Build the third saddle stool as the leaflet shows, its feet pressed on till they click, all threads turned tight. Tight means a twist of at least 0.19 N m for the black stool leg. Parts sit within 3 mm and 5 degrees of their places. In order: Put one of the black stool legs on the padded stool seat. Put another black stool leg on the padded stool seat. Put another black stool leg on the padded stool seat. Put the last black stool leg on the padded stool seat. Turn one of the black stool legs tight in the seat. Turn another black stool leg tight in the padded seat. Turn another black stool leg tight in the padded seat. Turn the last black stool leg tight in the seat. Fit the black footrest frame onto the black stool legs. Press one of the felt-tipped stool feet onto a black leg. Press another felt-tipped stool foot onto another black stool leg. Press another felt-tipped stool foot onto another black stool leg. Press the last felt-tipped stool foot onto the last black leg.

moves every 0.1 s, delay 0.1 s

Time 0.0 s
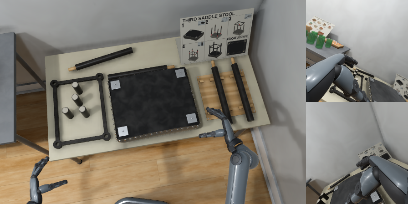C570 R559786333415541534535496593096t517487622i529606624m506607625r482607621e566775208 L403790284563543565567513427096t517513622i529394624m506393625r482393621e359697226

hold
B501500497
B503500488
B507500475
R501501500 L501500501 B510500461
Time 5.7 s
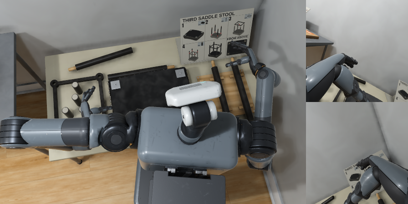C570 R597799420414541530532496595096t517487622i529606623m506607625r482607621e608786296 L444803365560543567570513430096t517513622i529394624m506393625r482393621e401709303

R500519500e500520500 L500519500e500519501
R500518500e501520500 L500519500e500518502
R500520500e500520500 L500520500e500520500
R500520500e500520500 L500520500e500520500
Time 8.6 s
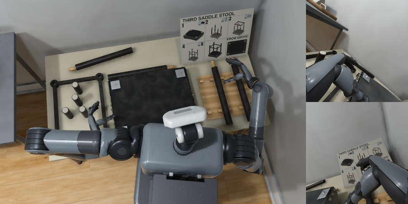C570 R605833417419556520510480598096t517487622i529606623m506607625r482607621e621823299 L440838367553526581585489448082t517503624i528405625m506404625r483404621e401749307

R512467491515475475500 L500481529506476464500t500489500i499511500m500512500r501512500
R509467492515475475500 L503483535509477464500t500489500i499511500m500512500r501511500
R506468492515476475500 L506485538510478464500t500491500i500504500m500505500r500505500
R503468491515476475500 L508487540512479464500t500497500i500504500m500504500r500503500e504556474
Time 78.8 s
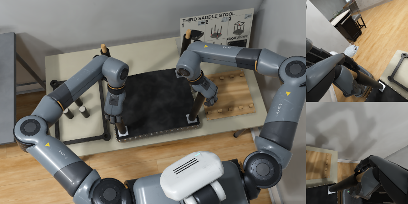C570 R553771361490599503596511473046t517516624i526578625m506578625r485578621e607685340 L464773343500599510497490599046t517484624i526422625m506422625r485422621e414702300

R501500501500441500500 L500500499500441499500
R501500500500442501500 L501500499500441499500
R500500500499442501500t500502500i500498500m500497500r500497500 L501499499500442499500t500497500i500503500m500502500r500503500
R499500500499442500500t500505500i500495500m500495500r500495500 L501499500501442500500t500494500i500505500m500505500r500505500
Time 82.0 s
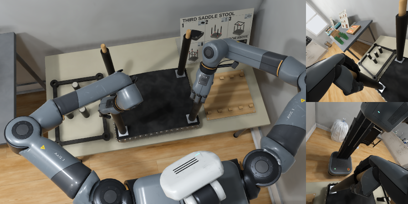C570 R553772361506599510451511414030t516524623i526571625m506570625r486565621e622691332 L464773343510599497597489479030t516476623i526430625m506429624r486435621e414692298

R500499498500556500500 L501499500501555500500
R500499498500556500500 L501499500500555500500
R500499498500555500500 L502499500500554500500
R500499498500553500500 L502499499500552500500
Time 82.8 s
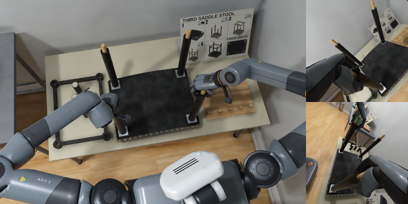C570 R553772361510599497406511532030t516524623i526571625m506570625r486565621e637683314 L464773343500599490497490401030t516476623i526430625m506429624r486435621e402685270

R499499498500521500500e494484499 L501499500500520499500
R500499498500517500500e491480501 L501499500500516499500
R500499498499509500500 L501498500500509500500
hold
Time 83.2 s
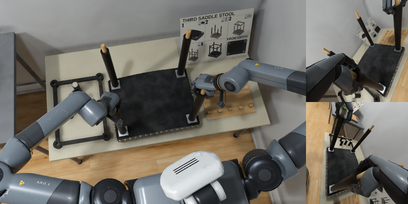C570 R553772361509599495417510555030t517524624i526571625m506570625r486565621e635677313 L464773343498599490472490405030t516476623i526430625m506429624r486435621e402686266

hold
R501500499500500500500
hold
hold
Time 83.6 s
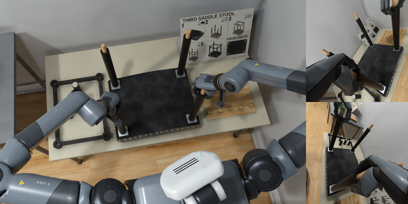C570 R553772361509599495418510556030t517524624i526571625m506570625r486565621e635676313 L464773343498599490471490405030t517476623i526430625m506429624r486435621e402686266

hold
R501500500500500500500
hold
hold
hold
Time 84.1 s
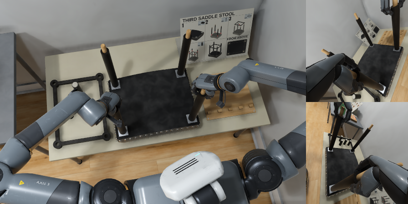C570 R553772361509599495418510556030t518524624i526571625m506570625r486565621e635676313 L464773343497599490471490405030t516476624i526430625m506429624r486435621e402686266

hold
R500499498500498500500t502511497i499493498m500497499 L501499500500497500500t502489497i499507498m500503499
R499499497499493500500t499500500i500499500m500499500 L501499500500492500500t500499500i500501500m500501500
R499499497499481500500t500499500i500501500m500501500r500501500e505515501 L502499500499481500500t500501500i500499500m500499500r500499500
R499499497499469500500t500499500i500501500m500501500r500502500e507524503 L501499500499469500500t501501500i500498500m500498500r500498500
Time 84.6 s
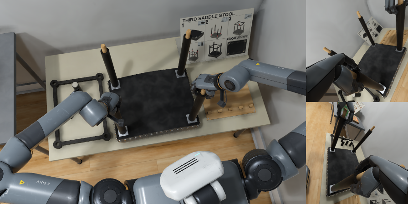C570 R553772361509599495413511549033t517522624i526572625m506571625r486565621e635677313 L464773343499599490479490403032t516478624i526430625m506429624r486435621e402686266

R501499498499463500500t501499500i500502500m500502500r500503500e505526506 L500499500500463500500t501501500i500497500m500497500r500497500
R501500500500456501500t500498500i500503500m500502500r500504500 L499500500500455500500t501502500i500497500m500497500r500496500
R501500500500447501500t500493500i501506500m500506499r499511500 L499501500499447500500t500506500i501493500m500493500r499489500
R500500500499442501500i500504500m500506499r499510500 L499501501499442500500i501495500m500495500
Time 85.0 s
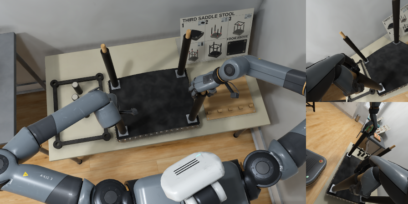C570 R554771360511599502403511480040t517519624i526576625m506576625r485571621e635688319 L464773343506599491548489413040t517481624i526425625m506424625r485428621e405687279

R500500501499441501500m500503500 L498501501499440500500m500498500
R501500501500441501500t499499500 L498501500499440501500m500501500
R501499501500441500500m500499500 L499500499499441501500
R501499501500441500500 L499500498499441500500
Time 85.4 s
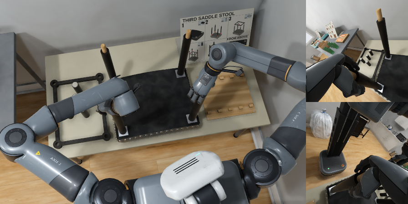C570 R554772360505600508444510418047t517515624i526578625m506579625r485578621e627691328 L464773344511599497595488471046t516485624i526422625m506422625r485422621e410692293

R500499501500441500500 L499501497499441500500e515512522
R500500501501441499500e469493518 L499501498499441500500e513502518
R501499502501442499500 L499500499499442500500e509501511
R501499502500442500500 L500499499499442500500
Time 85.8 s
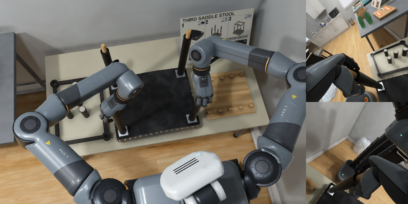C570 R553771360496599510528510404046t517515624i526578625m506578624r485578621e615692337 L464773344509599506583489555046t516485624i526422625m506422625r485422621e417696303

R501500501500441500500e482488506 L500500498499441500500
R501500501501441500500 L500500499500441500500
R500499501501441500500 L499500499500442499500
R500499501501441500500 L500500498500442499500
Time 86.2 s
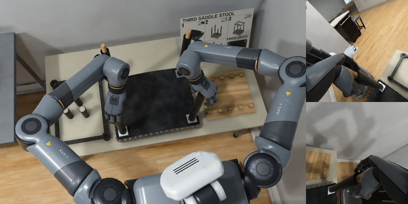C570 R553772361489599502595511471046t517515624i526578625m506578624r485578621e607686340 L464773343500600510499490600046t516485624i526422625m506422625r485422621e414702300

R500500501500441500500e505483493 L500500499500441500500
R500500500500442500500 L500500499500442500500
R500500500500442500500t500502500i500498500m500499500r500498500 L500499499501442500500t500498500i500502500m500502500r500502500
R500500500499442500500t500505500i500495500m500495500r500495500 L501500499501442500500t500494500i499506500m500505500r500505500
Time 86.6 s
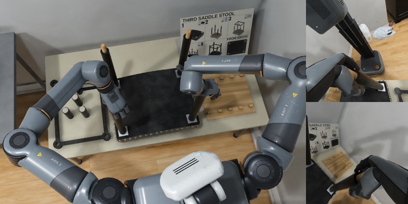C570 R553772361491599494583510555046t517516624i526578625m506578624r485578621e613680335 L463773343492599506423490563046t516485624i526422625m506422625r485422621e407702288

R500500500499442501500t500505500r501494500 L501500500501441499500m500505500r500505500
R500500499499442501500t500505500i500495500m500495500r501494500 L501500500501441499500t500495500i499506500m500505500r501506500
R500500499499442501500t500505500i500495500m500495500r501494500 L501499499501442500500t500496500i499506500m500505500r501506500
R499500499499446501500t500504500i500499500m500495500r501494500 L501499500501447500500t500496500i500501500m500505500r501506500
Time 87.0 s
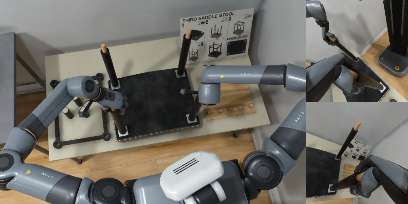C570 R553771361500599489510511599034t517522624i526572625m506572625r485570621e628678323 L464773343489599497403489480034t516479624i526429625m506429625r485429621e401697272

R500501499499452501500t500500499i500499500m500501500e525500472 L501500500501452499500t501498500i500503500m500501500r501506499
R500501499499466501500t501507498i500494498m500499499e512495482 L500500500501466499500t502489498i499507498m500502499
R499500499500500501500t501516496i499488497m500496498 L500500500500499499500t503480495i499512497m500504498
R500500500500531501500t502523494i499485496m500493498 L500500499500530500500t503475493i499514496m500506498
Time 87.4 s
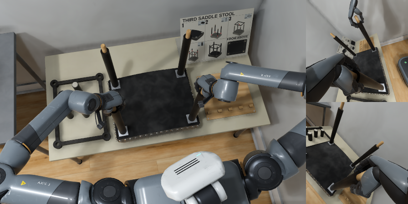C570 R553771360505599490464511593032t517524623i526573625m506572624r486566621e634678316 L464773343492599493422489438032t516478624i526431625m506429625r486435621e400693266

R500500501500547500500t502521494m500492498 L500500499500546500500t503477493m500506498
R501499501500553499500i499485497e468496532 L500500499500552500500t502476493i499515496m500508498r500502500
R501499501501556499500t504520494 L500500500500554500500
R501499501501557499500 L500500500500555501500
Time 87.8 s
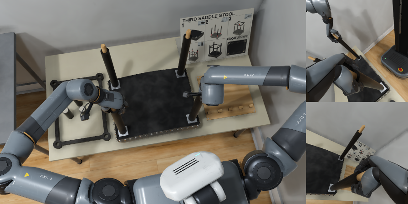C570 R553772360497599489530511595030t515525623i526572625m506572624r486566621e625676325 L464773343490600500400490501030t516477623i526431625m506430624r486436621e401699273

R501499500501556499500t504521494e467506525 L500500500500556501500
R502499500501556499500 L500500500500556501500
R502498500501555499500 L500500500501555501500
R501498500500555499500 L500500500501555501500
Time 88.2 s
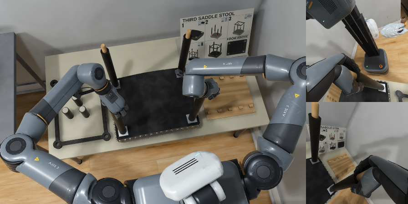C570 R553772361490599497594510532030t516525623i526572625m506571624r486566621e609681338 L463773343496600508442491581030t516477623i526431625m506430625r486437621e408705291

R502498500500555500500e488512509 L500500501501555502500e518495527
R502498500501556500500 L500500501501555502500
R502498499501556499500 L500499501501555502500
R501498499500555499500 L501499501501555501500
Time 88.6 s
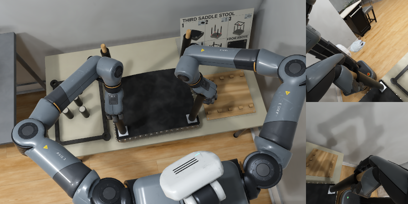C570 R553772361490599505592511462030t516525623i526571625m506571625r486566621e606685340 L463773343503599510509490599030t516477623i526431625m506430625r486437621e413703299

R501498499500555500500 L501500501501556501500e508484509
R502498498501555500500 L501499501502556501500
R502498498501556500500 L502499501502555501500
R501498498500556500500 L501499501502555500500
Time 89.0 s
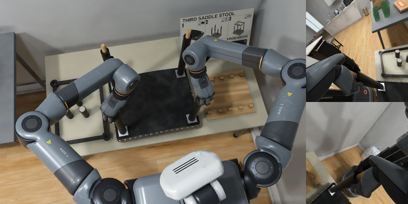C570 R553772361498599511525511404030t516524623i526571625m506571624r486566621e613691338 L463773343510599504585490552030t516476623i526430625m506430625r486437621e417697303

R501499498500556501500 L502499501502556500500e493482488
R501499498500555501500 L502499500502556500500
R500499498500555500500t505522494 L502499500501555500500
R500499498500556500500 L502499500501555500500
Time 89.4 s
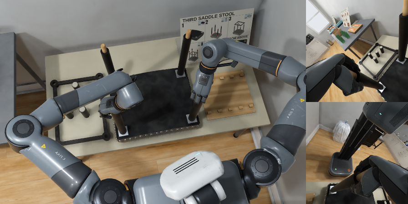C570 R553772361505599509455511411030t515524623i526571625m506571624r486566621e622692333 L464773343511599497598489483030t516476623i526430625m506429625r486437621e414691299

R500499498501556500500 L502499500502556499500
R500499498501556500500 L502499499501556499500
R500499498501555500500e521487471 L502499499501554500500
R500499498500554500500 L502499499500553500500
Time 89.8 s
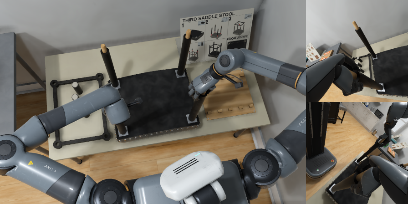C570 R553772361511599502402512483030t516524623i526571625m506571624r486566621e635688319 L464773343505599490545489412030t515477623i526431625m506429625r486437621e405686279

R500499498500544501500 L501498499500543500500t505477494
R500499498501529501500 L501498500501529499500
R500499498501519500500 L501499500501519499500
R499499498500517500500e497490498 L501499499500516500500
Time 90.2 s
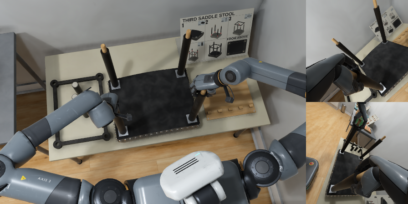C570 R553772361510599497405510528030t516524623i526571625m506571624r486566621e638685313 L464773343500599489501489401030t516477624i526431625m506430625r486437621e403685270

R499499498500517500500 L502499499500516500500e500497495
R499499498500516500500e495486500 L501499499500516500500
R499499498500515500500t506522494e489478503 L501499499500516499500
R499499498500511499500 L501499500500511499500
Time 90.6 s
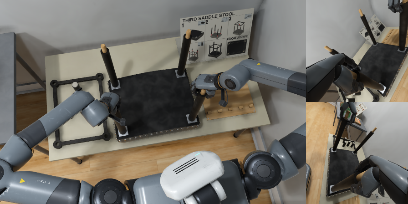C570 R553772361509599495414510550030t516524623i526571625m506571624r486566621e637681312 L464773343498599490477490403030t517477624i526431625m506430625r486437621e402685267

R500499498e493489502
hold
hold
R499499498500497500500t505519495i499488497m500494498 L501498499500497500500t502479495i499512497m500506498
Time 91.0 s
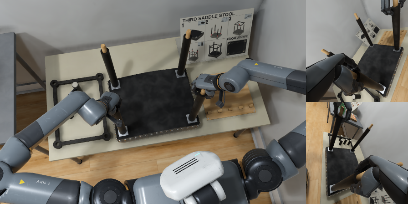C570 R553772361509599494418511556030t517524623i526571625m506571624r486566621e634675313 L464773343498599490471490405030t517477624i526431625m506430625r486437621e402685266

R499499498500492500500t502508498i500495499m500498499e504508499 L501499499500492500500t501491498i500505499m500503499
R499499497499480501500t499500500i500501500m500501500e509520499 L501499499499481500500t501500500i500499500m500499500
R500499497499469501500t499499500i500501500r500501500e508525502 L501499500499469500500t501501500r500499500
R501500499500463501500t500499500i500502500m500502500r500503500e505524506 L501499500500463500500t501502500i500499500m500499500r500497500
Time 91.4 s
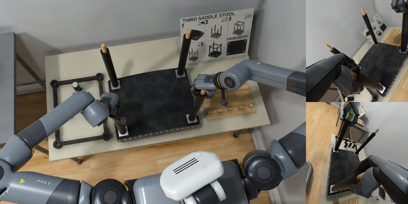C570 R553771360510599496406511532034t517522623i526572625m506573625r486566621e637682313 L464773343501599489497489401033t516479624i526430625m506428625r486437621e403685269

R501500500500456500500t500498500i500503500m500502500r500504500 L499500500500455501500t500502500i500498500m500499500r500496500
R501500500500447500500t500495500i500505500m500504500r499505500 L498500500499446501500t500504500i500495500m500497500r499494500
R500500500500442501500t500493500i500505500m500506500r499510500 L498501501499441500500t500506500i501492500m500493500r499489500
R500500500499441501500t500495500m500504500 L498500501500440500500m500493499r499489500
